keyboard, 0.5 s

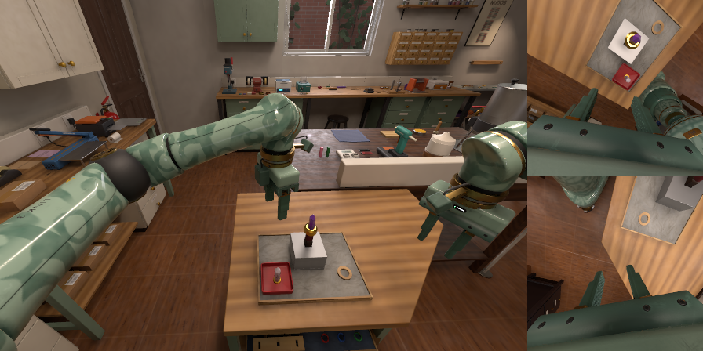R 358 352 277, -1 100 0, -53 0 85, 40. L 29 333 372, 1 100 -1, 39 -1 -92, 60. Base. Camera 579, 0 56 83, 100 0 0

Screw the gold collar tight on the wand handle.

esc
